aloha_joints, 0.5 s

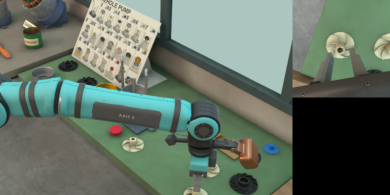R joints 41 32 66 0 82 5, 749 -592 856, 0 0 -100, 72 70 0, 34. Camera 85 -1229 1779, 50 66 -57, 80 -60 0
[0.711, 0.561, 1.153, 0.000, 1.423, 0.091, 0.31]

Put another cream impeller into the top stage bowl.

[0.713, 0.565, 1.188, 0.000, 1.386, 0.133, 0.31]
